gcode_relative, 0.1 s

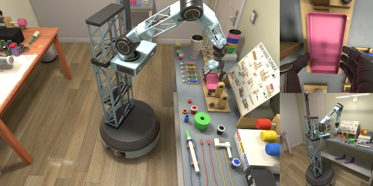R 631 278 56, -1 -1 -100, -91 -41 1, 96, tips 0 -64 176, 30 55 178, 0 55 178, -30 55 178. Base. Camera 743 -1064 1132, -35 62 -70, 88 47 -3

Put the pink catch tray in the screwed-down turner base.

G91 G1 X1.5 Y2.8 Z-1.5 A0.0 B0.0 C0.0 S80.9
